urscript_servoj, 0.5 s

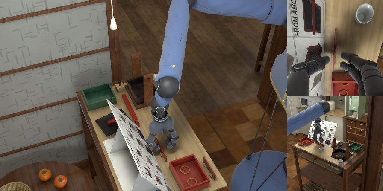R joints 107 2 -116 87 -65 21 -19, 752 161 79, -6 1 -100, -97 -25 6, 29, tips 0 -27 177, 15 25 178, -15 25 178. Torso joints 640. Base. Camera 951 1257 1478, -8 -71 -70, -99 12 -1
servoj([1.8607, 0.0312, -2.0185, 1.5186, -1.1428, 0.3719, -0.3326])
rq_move(206)
set_thumb([0.000, -0.027, 0.177])
set_index([0.015, 0.025, 0.178])
set_middle([-0.015, 0.025, 0.178])
set_torso([0.640])
set_base([0.000, 0.000, 0.0000])

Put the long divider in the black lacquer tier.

servoj([1.8270, 0.0218, -2.0327, 1.5014, -1.1300, 0.3513, -0.3387])
rq_move(235)
set_thumb([0.000, -0.017, 0.177])
set_index([0.015, 0.017, 0.178])
set_middle([-0.015, 0.017, 0.178])
set_base([0.000, 0.000, -0.0001])
